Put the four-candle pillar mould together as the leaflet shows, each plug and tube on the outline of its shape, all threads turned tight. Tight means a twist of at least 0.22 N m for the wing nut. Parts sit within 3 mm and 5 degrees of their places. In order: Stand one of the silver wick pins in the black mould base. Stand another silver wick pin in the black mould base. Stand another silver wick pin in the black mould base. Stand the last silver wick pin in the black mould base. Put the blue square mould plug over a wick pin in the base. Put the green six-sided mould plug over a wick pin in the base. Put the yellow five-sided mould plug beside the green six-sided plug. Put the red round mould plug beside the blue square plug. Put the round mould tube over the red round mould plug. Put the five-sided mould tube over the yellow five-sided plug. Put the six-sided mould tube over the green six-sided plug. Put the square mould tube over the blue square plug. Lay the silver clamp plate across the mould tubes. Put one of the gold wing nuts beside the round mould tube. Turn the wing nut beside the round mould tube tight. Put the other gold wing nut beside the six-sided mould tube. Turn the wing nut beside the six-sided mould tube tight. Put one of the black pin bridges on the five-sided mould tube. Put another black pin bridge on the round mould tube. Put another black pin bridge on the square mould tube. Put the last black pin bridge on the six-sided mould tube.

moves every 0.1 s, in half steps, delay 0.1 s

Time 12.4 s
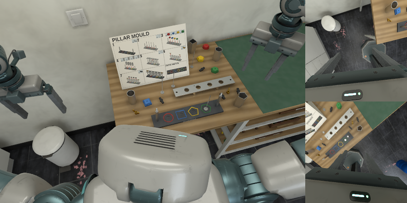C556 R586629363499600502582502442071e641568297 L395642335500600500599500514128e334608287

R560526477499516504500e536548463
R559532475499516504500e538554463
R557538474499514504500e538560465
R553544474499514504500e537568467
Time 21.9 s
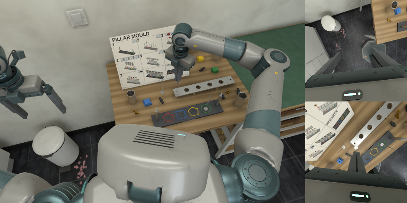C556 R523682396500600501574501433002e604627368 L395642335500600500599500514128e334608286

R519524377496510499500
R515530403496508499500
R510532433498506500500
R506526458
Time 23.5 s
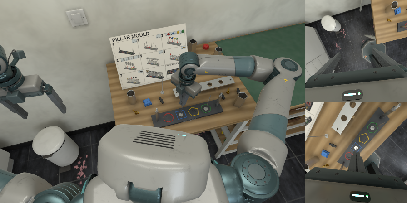C556 R527692374500600500570500428002e611634364 L395642335500600500599500514128e334608287

hold
R500500498500500500520
hold
hold
hold
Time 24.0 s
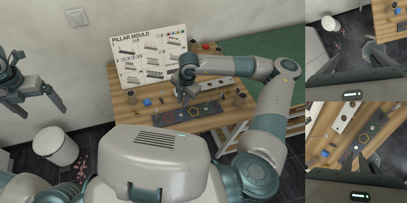C556 R527692374500600500570500428022e611634364 L395642335500600500599500514128e334608287

R502490498
R502474498
R500446502
R495414509500502500500
R478410535500504500500
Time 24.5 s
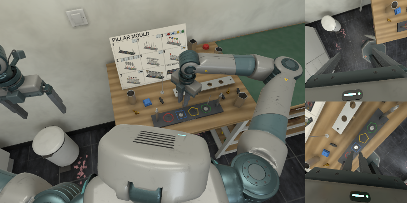C556 R527689374500600500570500428022e610632364 L395642335500600500599500514128e334608287

R454436574500506500500e440458533
R435470609500508500503
R423494630500510500500
R423504634500510500500
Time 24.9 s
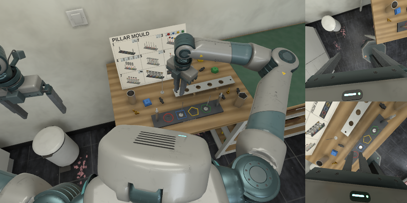C556 R519677386500600499567500426025e599625371 L395642335500600500599500514128e334608287

R425508632502510500500
R434514615502510500500
R448526591504508501500
R466534562
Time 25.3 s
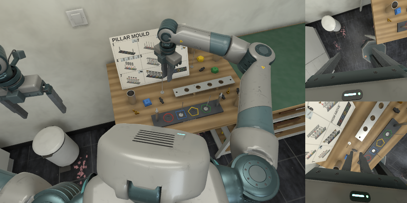C556 R506679407500600498563499422025e583625377 L395642335500600500599500513128e334608287

R483536534
R494530513
hold
R502506500
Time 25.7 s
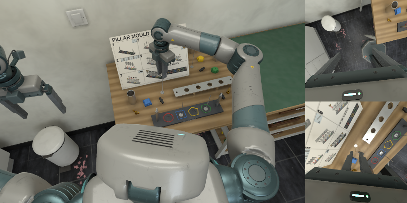C556 R503684413500600499561500421025e580628377 L395642335500600500599500514128e334608286

hold
hold
R502510500500502500500
R502522500
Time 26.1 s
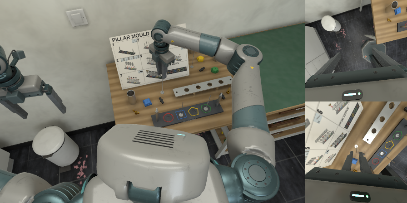C556 R503685413500600500561500421025e580628377 L395642335500600500599500514128e334608286

R502536500
R502544498
R502540498
R502530498
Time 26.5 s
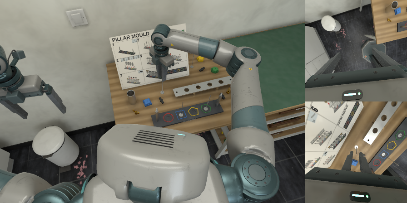C556 R503691413500600500561500421025e579631377 L395642335500600500599500514128e334608286

hold
hold
hold
R502500498500500500475
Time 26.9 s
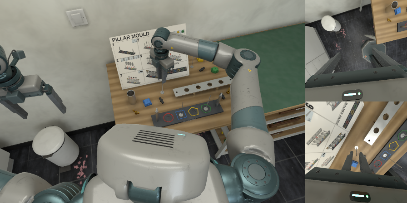C556 R503694414500600500561500421025e580633377 L395642335500600500599500513128e334608286

hold
hold
hold
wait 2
R503482492
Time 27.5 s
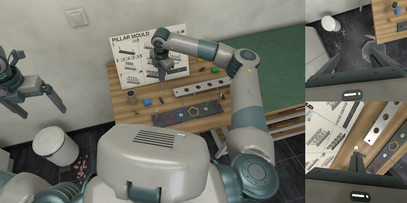C556 R503694414500600500561500421002e579633377 L395642335500600500599500514128e334608286

R504466484
R509446455500496500500
R514438419500494500500
R520448384500492500500
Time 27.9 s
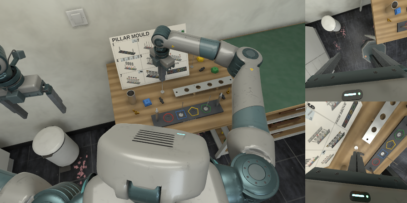C556 R503689410500600500562500421002e581631377 L395642335500600500599500514128e334608286

R524468358500490500500
R525488348498490500500e545496485
R525500350498490500500e541498486
R520512368496490499500
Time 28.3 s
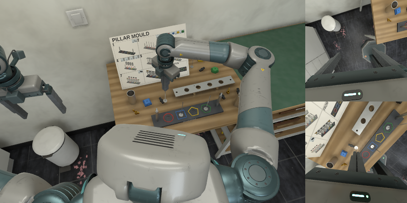C556 R507683388500600501566501425002e589628375 L395642335500600500599500514128e334608286

R519524392496492499500
R512526425
R509526453
R506516475
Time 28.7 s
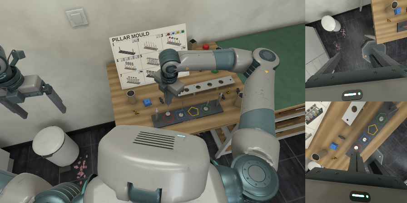C556 R509687371500600500569500427002e593630373 L395642335500600500599500514128e334608287

hold
hold
hold
hold
R503508496502498500500
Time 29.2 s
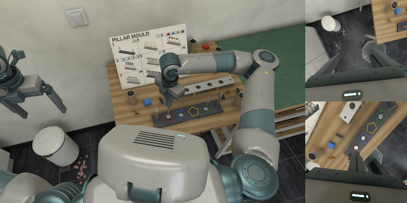C556 R510689369500600500569499427002e594631373 L395642335500600500599500513128e334608287

R503516496
R503520496502498502500
R500518498
R500512498
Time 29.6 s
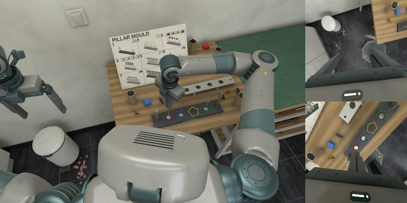C556 R510691369500600500569500428002e594632373 L395642335500600500599500513128e334608287

hold
hold
R502500498500500500520
hold
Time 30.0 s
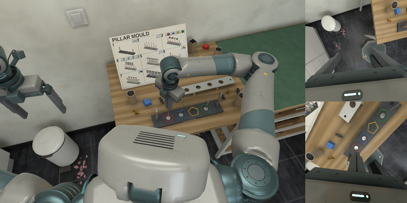C556 R510692369500600501570501428002e594634373 L395642335500600500599500514128e334608287

hold
hold
R502496498
R502484498
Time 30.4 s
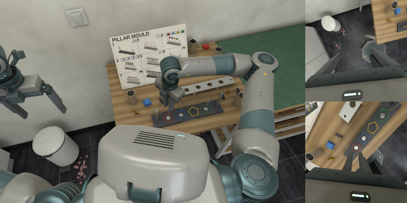C556 R510692369500600500570500428022e594634373 L395642335500600500599500514128e334608287

R500468498
R500448498
R500438498
R503442496
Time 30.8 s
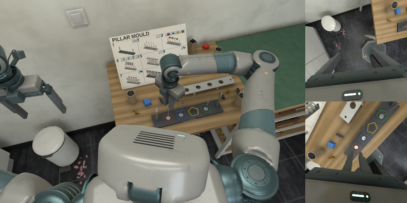C556 R510688369499600500570501428022e594631373 L395642335500600500599500514128e334608287

R502456498
R502474498
hold
hold
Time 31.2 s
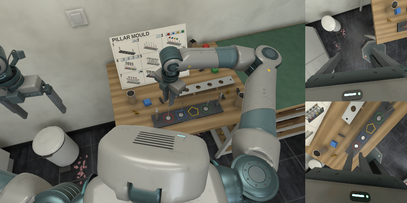C556 R509680369500600501570501428022e593626373 L395642335500600500599500514128e334608287

hold
B500499501
B499493505
B498480514
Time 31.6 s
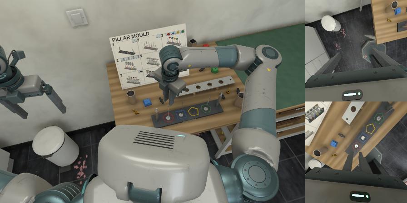C556 R509680369500600500570500429022e594626374 L395642335500600500599500514128e335608286

R507498497 B497466524
B496455532
B495446537
B495441540
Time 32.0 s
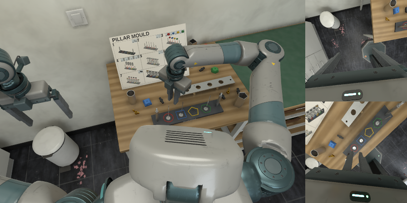C556 R518680371500600500576501435022e601626383 L407642326500600500597500523128e351608273

B496440542
B496443541
B496449537
B496458530
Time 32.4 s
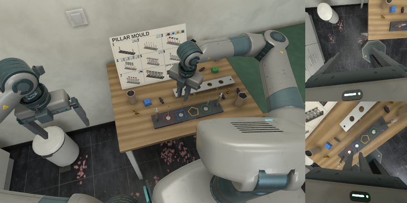C556 R527680374499600500583501444022e607626394 L422642317500600500594500534128e369608259

B497470521
B499483512
B499492506
B495490509
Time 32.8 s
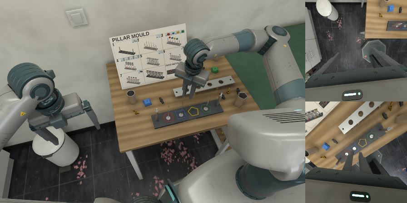C556 R531680377499600500586501449022e611626402 L430642314500600500592500539128e384608251

B490478518
B486464528
B483453535
B480446540
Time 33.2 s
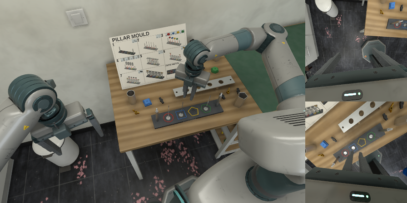C556 R534680375500600500589500455022e613626405 L437643305501600500589500545128e393608242

B479443542
B480445542
B482450540
B485457534
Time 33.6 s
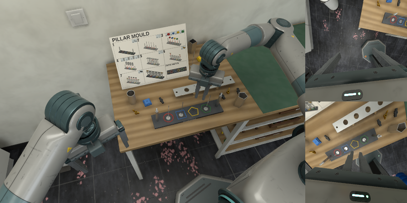C556 R547680374499600500595501468022e620626416 L461642292500600500582500557128e429608221

B488467526
B492479517
B496491507
hold
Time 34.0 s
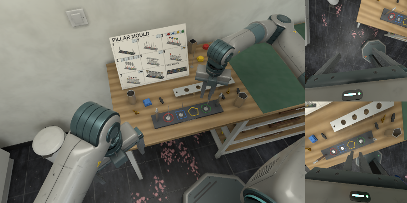C556 R552680375499600500596501473022e622626420 L471642288500600500579500562128e442608215

hold
hold
hold
hold
